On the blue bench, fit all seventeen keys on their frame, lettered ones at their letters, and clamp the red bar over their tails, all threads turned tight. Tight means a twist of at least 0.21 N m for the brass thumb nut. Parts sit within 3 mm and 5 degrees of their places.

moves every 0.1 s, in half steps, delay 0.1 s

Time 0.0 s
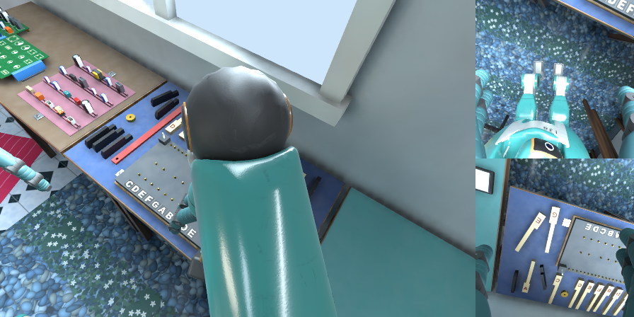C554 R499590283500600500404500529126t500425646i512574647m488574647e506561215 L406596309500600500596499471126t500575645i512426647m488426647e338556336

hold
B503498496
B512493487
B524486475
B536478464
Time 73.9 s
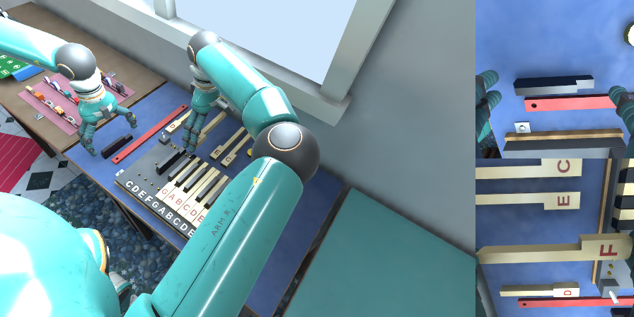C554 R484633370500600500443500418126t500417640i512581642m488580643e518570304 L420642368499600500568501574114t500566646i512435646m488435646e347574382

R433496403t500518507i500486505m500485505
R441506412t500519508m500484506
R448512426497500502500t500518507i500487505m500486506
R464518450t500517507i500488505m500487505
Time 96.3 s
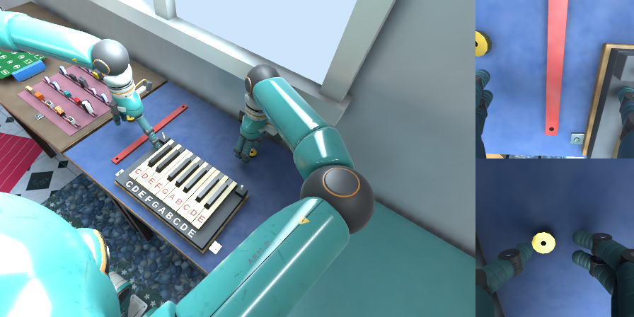C554 R516644363500600500441500419040t500469646i512526646m488526647e534576291 L436642373500600500580500440126t500576646i512426647m488426646e362581387

Rt500506499i500496499m500496499
Rt500514497i500492498m500492498
Rt500502500i500502500m500502500
Ri500504501
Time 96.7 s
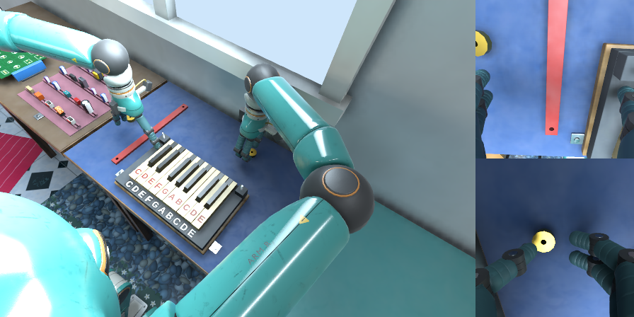C554 R516644363500600500441500419029t500475644i512521645m488521646e534576291 L436642373500600500580500440126t500576646i512426647m488426646e362581387

hold
hold
hold
hold
hold
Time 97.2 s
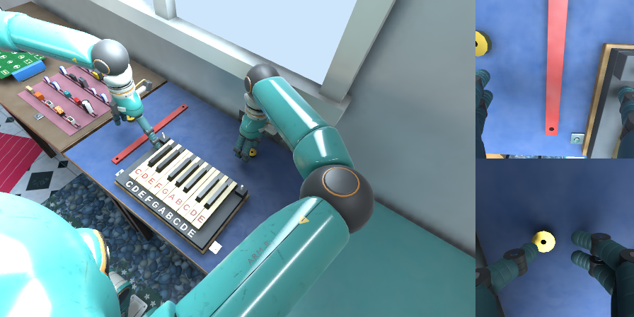C554 R516644363500600500441500419034t500474645i512525646m488525646e534576291 L436642373500600500580500440126t500576646i512426647m488426646e362581387

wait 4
L500494500
L500490500t500495500i500504500m500505500
L500492500t500488500i500512500m500512500
Lm500512500
Lt500490499i500510499m500511499
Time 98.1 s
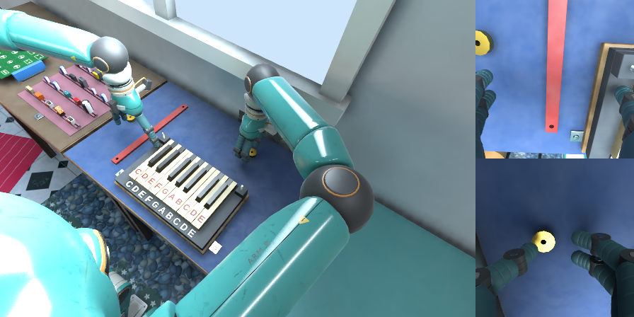C554 R516644363500600500441500419034t500474645i512525646m488525646e534576291 L436641373500600500580500440121t500570646i512432647m488432647e362580387

Lt500493499i500510499m500511499
Lt500494500i500511500m500512500
Lt500494500i500512500m500513500
Lt500493500i500512498m500513496
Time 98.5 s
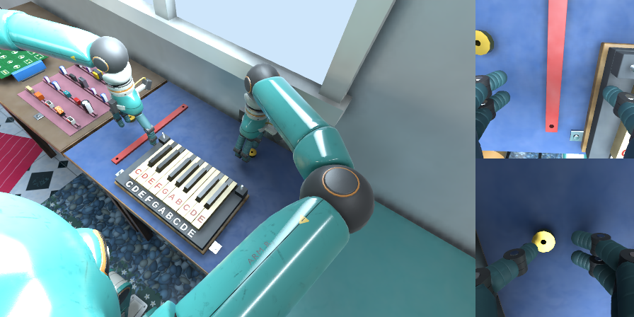C554 R516644363500600500441500419034t500474645i512525646m488525646e534576291 L436641373500600500580500440096t500559645i512445647m488446646e362580387

Lt500492500i500512494m500513491
Lt500492500i500512488m500514485
Lt500491499i500512486m500512488
Lt500491495i500511490m500510493
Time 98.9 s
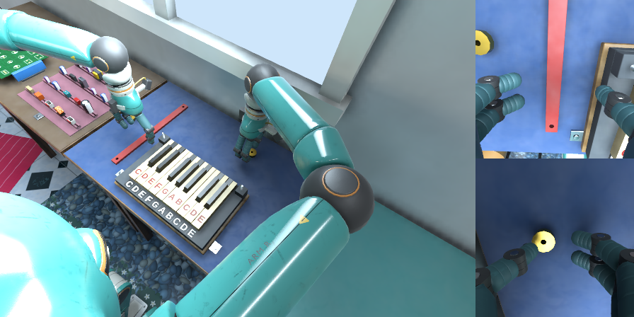C554 R516644363500600500441500419034t500474645i512525646m488525646e534576291 L436641373500600500580500440070t500550646i512461641m488464638e362580387

Lt500490491i500511495m500510498
Lt500490487i500510498m500506499
Lt500489488i500506499m500505499
Lt500491493i500504500m500502500
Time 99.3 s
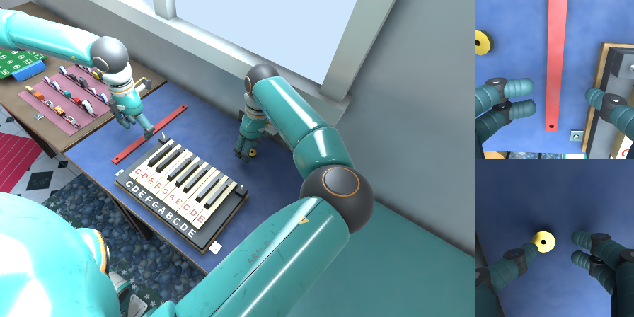C554 R516644363500600500441500419034t500474645i512525646m488525646e534576291 L436641373500600500580500440045t500537637i512475631m488476631e362580387

Lt500492497
Lt500494499i500501500
Lt500495500
Lt500495499i500501499m500501499
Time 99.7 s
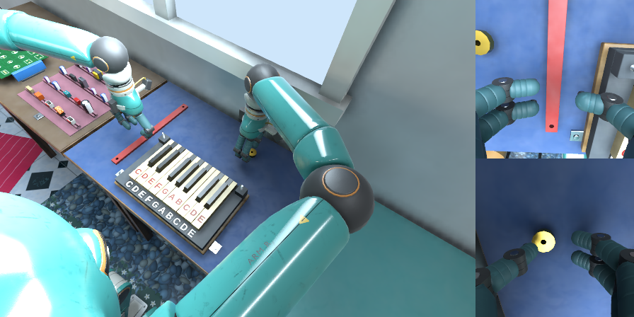C554 R516644363500600500441500419034t500474645i512525646m488525646e534576291 L436641373500600500580500440031t500527629i512478631m488478631e362580387

Lt500494499i500503499m500503499
Lt500500499i500501500m500501500
Lt500500501i500499501
Lm500499501
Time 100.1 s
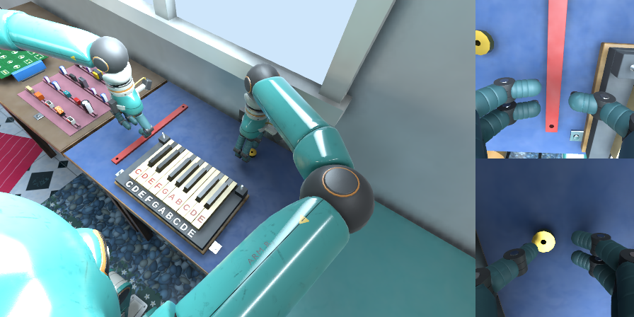C554 R516644363500600500441500419034t500474645i512525646m488525646e534576291 L436641373500600500580500440025t500522629i512480630m488479630e362580387

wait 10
L500502500
L500520500
L500536500
L500528500
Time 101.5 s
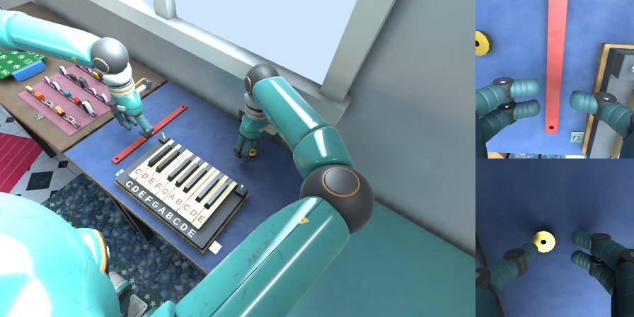C554 R516644363500600500441500419034t500474645i512525646m488525646e534576291 L436642373500600500580500440026t500522630i512479631m488479631e362581387

L500510500
hold
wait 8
L500502500
L500510500
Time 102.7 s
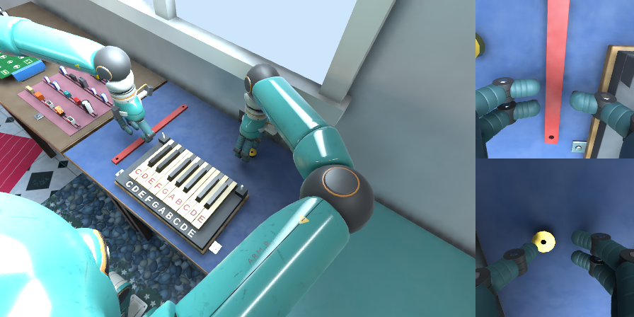C554 R516644363500600500441500419034t500474645i512525646m488525646e534576291 L436646373500600500580500440026t500522630i512479631m488479631e362583387

L500518500
L500514500
hold
hold
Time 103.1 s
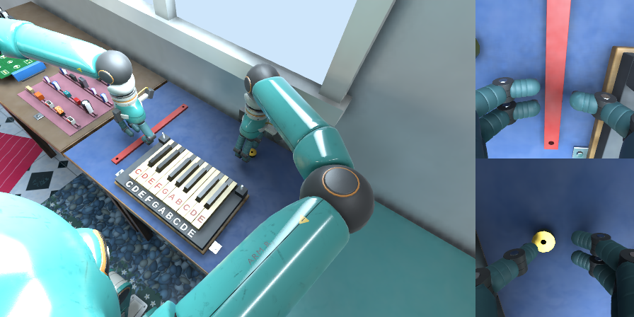C554 R516644363500600500441500419034t500474645i512525646m488525646e534576291 L436648373500600500580500440026t500522630i512479631m488479631e362584387

hold
L500508500
L500518500
L500524500
L500524500
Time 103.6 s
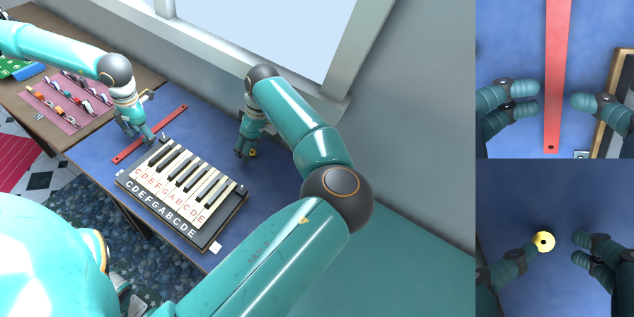C554 R516644363500600500441500419034t500474645i512525646m488525646e534576291 L436650373500600500580500440026t500522630i512479631m488479631e362585387

L500520500
L500514500
Lt500501500
R500502500 Lt500495500i500505500m500505500
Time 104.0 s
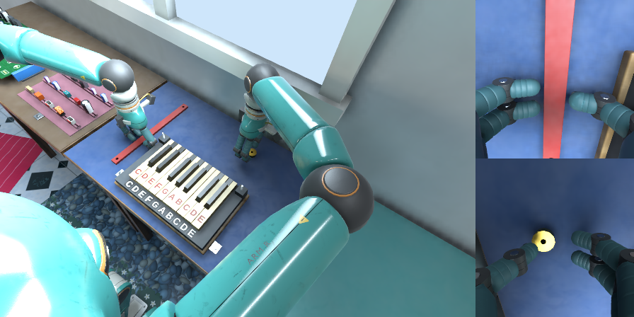C554 R516643363500600500441500419034t500474645i512525646m488525646e534576291 L436654373501600500580499441026t500522630i512479631m488479631e362587387

hold
hold
L500508500t500497500i500505500m500505500
Lt500501500
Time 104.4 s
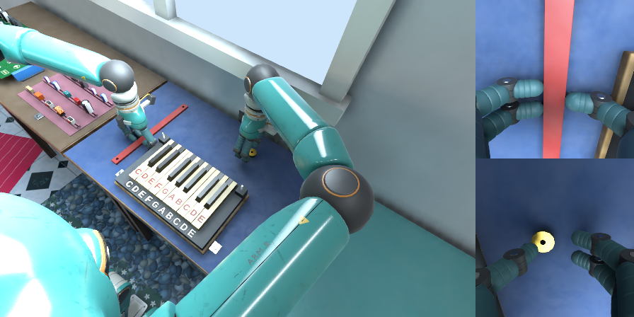C554 R516644363500600500441500419034t500474645i512525646m488525646e534576291 L436654373501600500580499441019t500518629i512482630m488482630e362587387

Lt500500499i500501500m500501500
Lt500494497i500505498m500505498
Lt500489494i500508496m500508496
Lt500487493i500510495m500510495
Lt500488494i500511496m500511496
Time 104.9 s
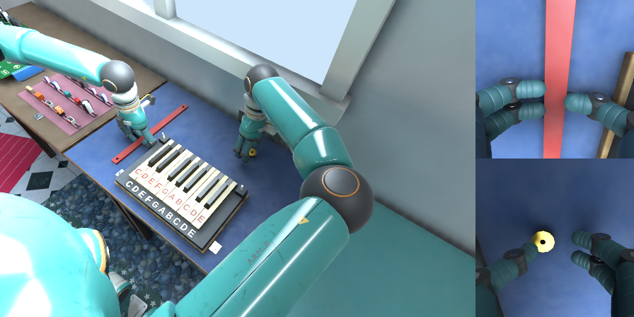C554 R516644363500600500441500419034t500474645i512525646m488525646e534576291 L436654373500600500580500441015t500517628i512484629m488485629e362587387

Lm500511496
hold
Lt500488494
L501500497
L501490497
L500466500
L501438502
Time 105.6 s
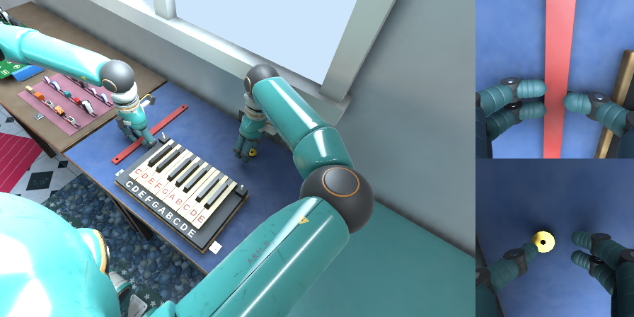C554 R516644363500600500441500419034t500474645i512525646m488525646e534576291 L436654373500600500580500441014t500517629i512485630m488485630e362587387

L513420494500514500500e513462501
L532412483502540499500e534464504
L557426474502570499500e562476506
L578452465501594497500e584492506
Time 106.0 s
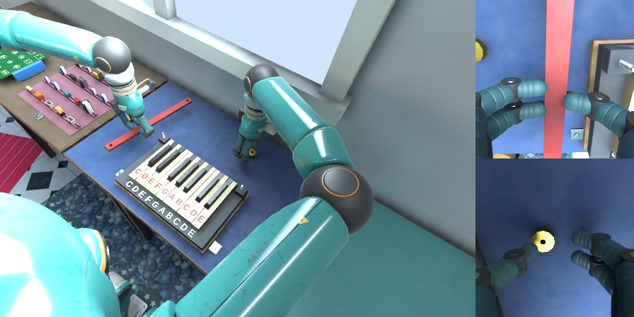C554 R516644363500600500441500419034t500474645i512525646m488525646e534576291 L439638371501600500571500430014t500517629i512485630m488485630e365580388

L589478457501608497500e594508504
L592494455501612494500e597514497
L589502457501608494500e591516492
L580510461499602496500e579514488
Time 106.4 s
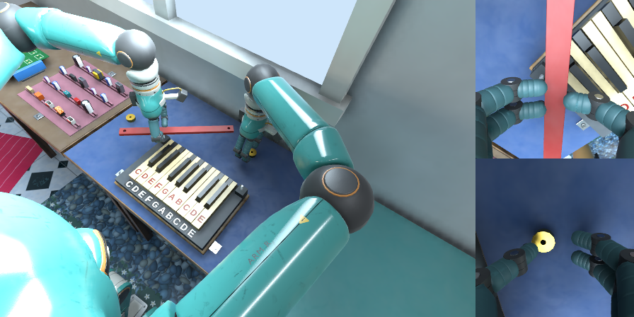C554 R516644363500600500441500419034t500474645i512525646m488525646e534576291 L458631363503600500502500400014t500517629i512485630m488485630e385580388

L564512469498582497500t500487492i500513492
L543514478498556497500t500486490i500519489m500507496
L523512484498532497500i500521489m500506497
L509508489497516499500m500504499
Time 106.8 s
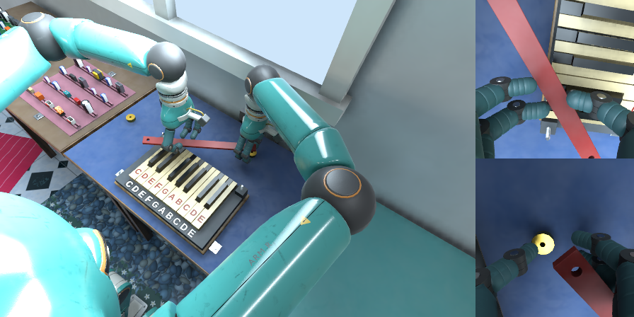C554 R516644362501600500441500419035t500474645i512525646m488528646e534576291 L472633357505600497447500415022t500520632i512475634m488488629e399583386

Rm500497500 Lt500482487m500503500
Rm500496500
hold
Rm500495500 L500502493500502500500
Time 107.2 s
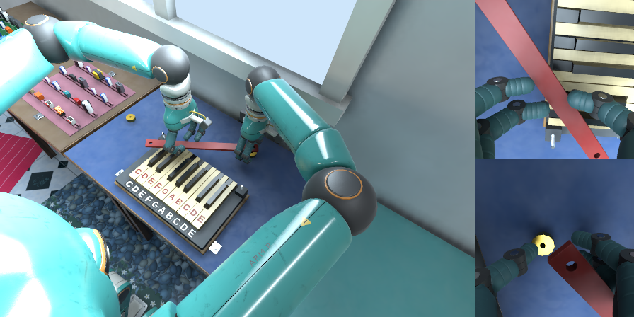C554 R517644362501600500442500419035t500474645i512525646m488528647e535576290 L473634356505600497443500418023t500521632i512473634m488488630e400583386

Rm500494500 L500502493500492500500
L500500493498480501500
Rm500495499 L499500496497472499500i500527486
L498500497499468498500
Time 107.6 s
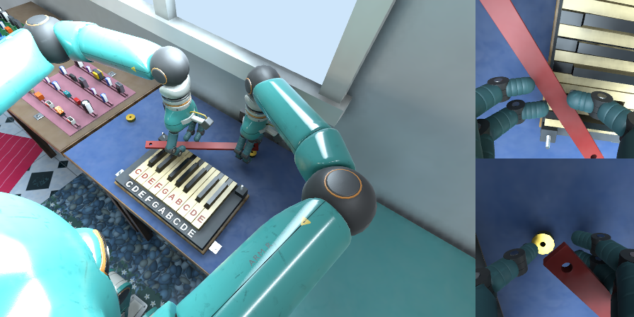C554 R516644362500600500441500419034t500474645i512525646m488525647e534576290 L473634356506600498452500412022t500520631i512474634m488487630e401583386

L498502497500466500500
L498502497498466501500
Rm500499500 L497500499498466501500t500489494i500513495m500509494
Rm500502500 L497502502500468500500t500497501i500502502m500509495
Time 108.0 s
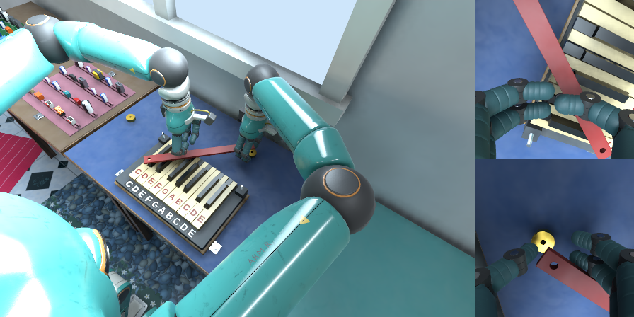C554 R516644363500600500441500419032t500474645i512525646m488522646e534576291 L473634355506600498476500403000t500506622i512495623m488490629e401583386

Rm500503500 L498502501500472500500t500507508i500495508m500500503
L500500500500482500500t500503507i500498507m500500505
Lt500500505i500500504m500501504
L500500500i500502501
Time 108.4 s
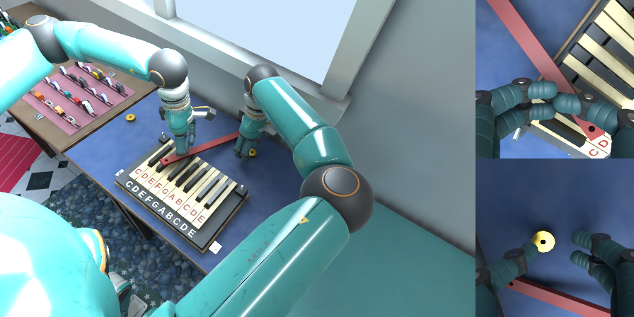C554 R516644363500600500441500419034t500474645i512525646m488525646e534576291 L473634355506600499496500400000t500508628i512494629m488494630e400583386

L500500500t500496498i500504498m500504498
R504502507 L500500500500498500500t500500498i500500499m500500498
R512504514 L503500501499494503500t500508500i500492500m500491499
R512506514 L504502502499488506500t500516502i500483501m500484501
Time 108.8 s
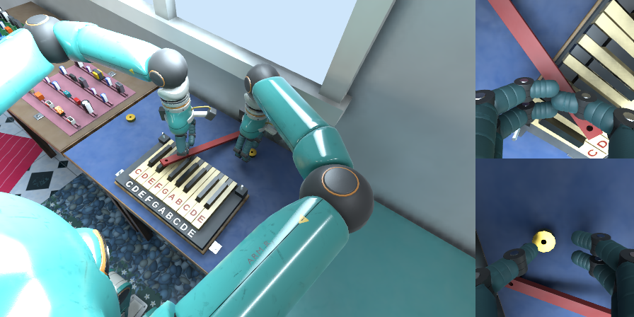C554 R516644363500600500441500419034t500474645i512525646m488525646e534576291 L473634355506600499497500400000t500506629i512496630m488496630e401583386

L506502501498482508500t500518502i500484501m500484501
R501508502 L507502503497476509500i500487501m500487501
R500518500 L509502503496468512500i500493500
R500522500 L512504504493460514500
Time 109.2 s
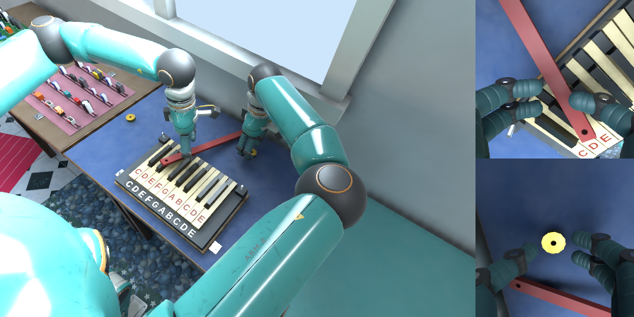C554 R518645365500600500441500419034t500474645i512525646m488525646e533577293 L474634356501600498510498401026t500523630i512479631m488480631e404583385

R500516500 L513506506490454517500
R500510500t500504500i500495500m500496500 L512508504490454517500t500500499
L511508505490460514500
R500502500t500504500m500496500 L509508503491468511500
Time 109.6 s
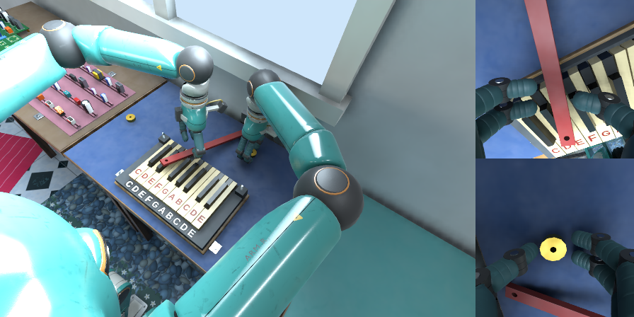C554 R518649365500600500441500419033t500475645i512524646m488525646e533579293 L477636356490599490542495410032t500526630i512476631m488476631e410584382

Rt500504500i500495500m500496500 L505510504493474507500
Rt500504500i500496500m500496500 L504510502496482505500
Rt500504500m500496500 L503508501497490502500
Rt500504499i500497499m500497499 L502506499498496501500
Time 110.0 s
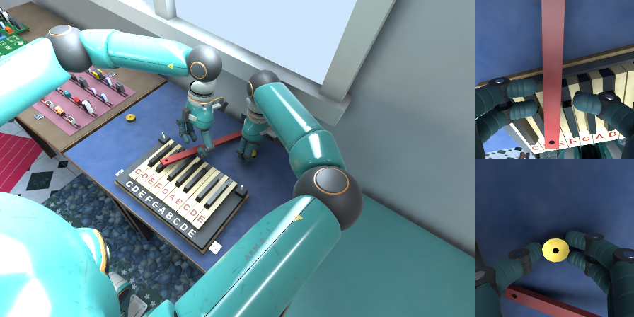C554 R518649365500600500441500419023t500479645i512519647m488519646e533579293 L478638357487597482560493420032t500525629i512476631m488476631e412586382

Rt500513495i500490496m500491497
Rt500521490i500483493m500485494
Rt500519491i500484494m500487495
Ri500483494m500486495
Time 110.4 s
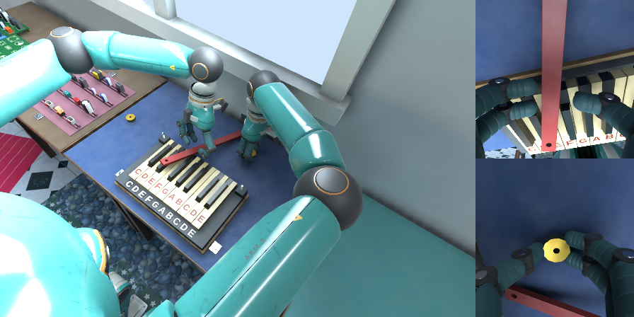C554 R518649365500600500441500419018t500482644i512518646m488517646e533579293 L478638357487597481562493422032t500525629i512476631m488476631e412587381

Rt500518493
Ri500482494
R502494499 L499502503
R502488496 L501504504
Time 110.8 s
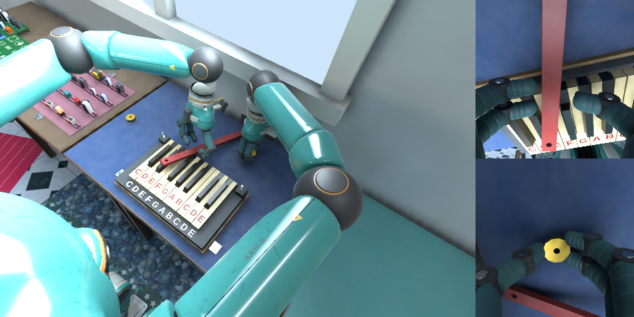C554 R518649365500600500441500419017t500483644i512517646m488516646e533579293 L478638357487597481562493422032t500525629i512476631m488476631e412587381

R505480482t500517493i500485494m500488496 L501506504
R509476463t500516493i500486494m500489496 L501508502499500503500
R516470441t500515494i500487495m500490497 L500510500
R521466423500502500500t500514494m500491497e544468429 L502516499500500500500
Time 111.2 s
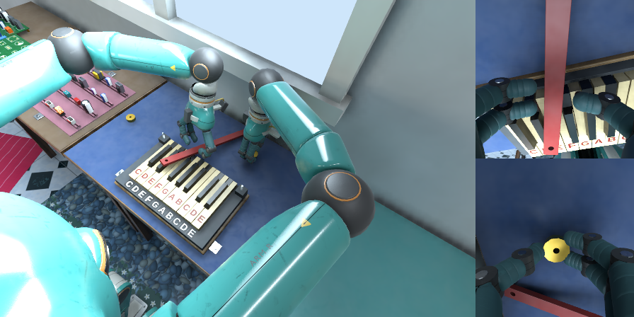C554 R519645361501600500441500419017t500482645i512517646m488516646e536577289 L478639358486597481562493422032t500525629i512476631m488476631e412587381

R526462410t500514495e545466417 L500518500
R527462400498502501500t500513495i500488496e543468403 L499514498t500499501i500501500m500501500
R529462396m500491497e538472399 L500508500t500495501i500505500m500505500
R531464395498502501500e529474396 Lt500495500
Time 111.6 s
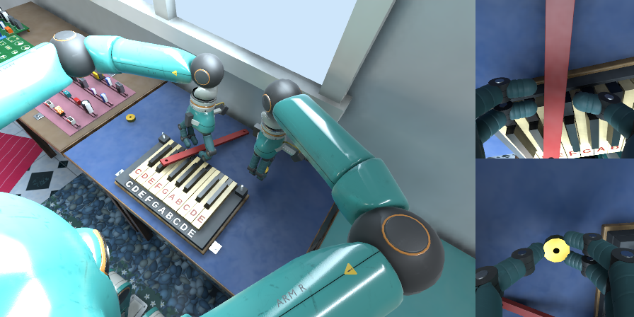C554 R525637342501600500440501420018t500482645i512517646m488516646e546570271 L478643358486597481562493422032t500525629i512476631m488476631e412589381

R528468402e521478399 Lt500496500i500505500m500505500
R523474412e511480413 Lt500497500i500505500m500505500
R519484434e506488433 Li500505500m500505500
R511492459498502501500t500512495m500492497 Lt500497500i500505500m500505500
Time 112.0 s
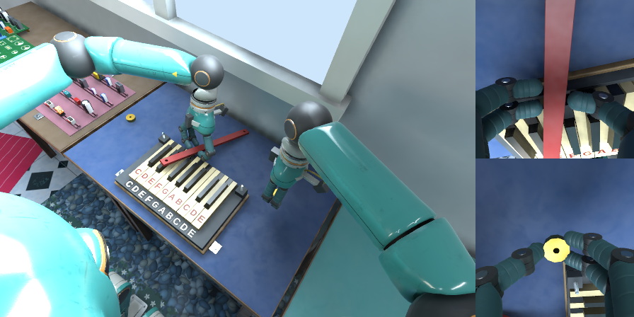C554 R531630320501600500439501421018t500482645i512517646m488516646e551565249 L478643358486597481562493422021t500520630i512482631m488482631e412589381

R505498479 Lt500496500i500505500m500505500
R503500493 Lt500498498i500502499m500502499
Lt500493495i500506496m500506496
Lt500488491i500510493m500510493
